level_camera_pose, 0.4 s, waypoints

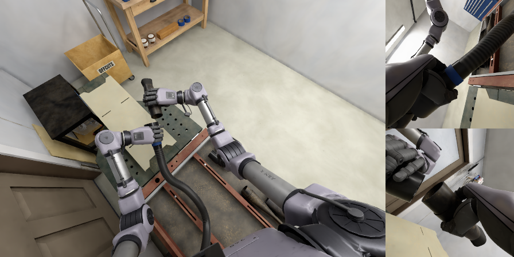R -205 593 381, -83 55 10, -55 -78 -28, 40, tips 15 19 123, 23 72 124, 5 77 125, -14 80 121, -35 80 109. L -174 662 235, 35 84 42, -93 35 7, 19, tips 17 -27 122, 22 -62 123, 5 -60 124, -13 -67 120, -36 -86 110. Base. Camera 1713, 0 92 39, 100 0 0
R449648345417555510445422472040t500500500i500500500m500500500r500500500l500500500 L456665309535584542407535507019t500500500i500500500m500500500r500500500l500500500 B500500500

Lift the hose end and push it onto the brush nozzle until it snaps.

R446647347416554509447422467026t506552476i498473491m500481494r501489498l499496500 L456665309535584541407535507004t503457479i498526489m500511495r500504499l498503501
